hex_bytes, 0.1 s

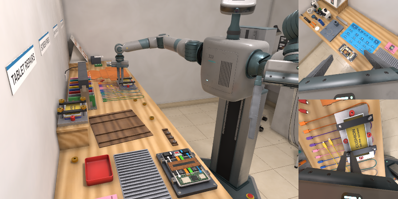R -226 551 1696, 0 100 0, 99 0 -11, 14. L 294 258 395, -19 88 -44, -91 0 41, 128. Base. Camera 1361, 0 39 92, 100 -1 0

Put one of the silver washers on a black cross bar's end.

800800800800800800C8C800800800800800800000800800800
